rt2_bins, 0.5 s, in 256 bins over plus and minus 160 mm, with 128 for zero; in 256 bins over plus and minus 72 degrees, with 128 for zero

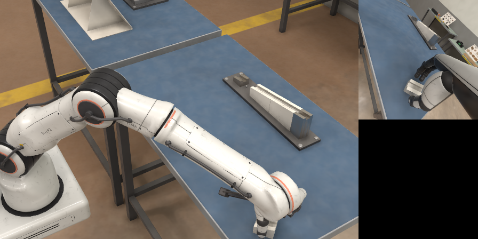R 566 -408 42, 0 0 -100, 80 60 0, 60, tips 21 26 177, 34 107 178, 9 107 178, -14 57 93, -30 55 85. Base. Camera -10 -939 1050, 38 65 -66, 86 -51 0

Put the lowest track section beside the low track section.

0 128 129 120 128 127 128 189 128 137 127 128 119 127 128 120 127 128 128 128 128 128 128 128 128 128
